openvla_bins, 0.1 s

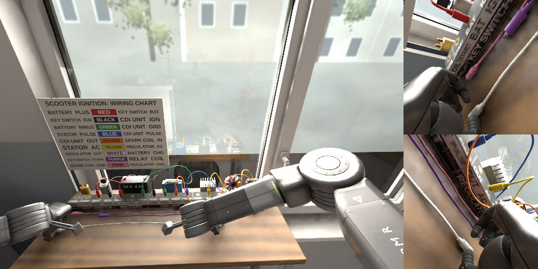R 56 317 571, 44 79 42, -2 -46 89, 9, tips 18 30 106, 18 65 108, 7 44 74, -10 40 66, -21 39 60. L -499 325 552, -44 82 37, 10 46 -88, 10, tips 18 -29 106, 18 -65 108, 6 -43 74, -10 -40 66, -21 -39 59. Base. Camera 546, 0 -90 -43

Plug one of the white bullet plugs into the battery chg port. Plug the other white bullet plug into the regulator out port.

128 131 129 128 128 128 8 128 130 128 129 126 128 128 128 128 128 128 128 128 128 128 128 131 129 128 128 128 10 128 126 128 128 130 128 128 128 128 128 128 128 128 128 128 128 128 128
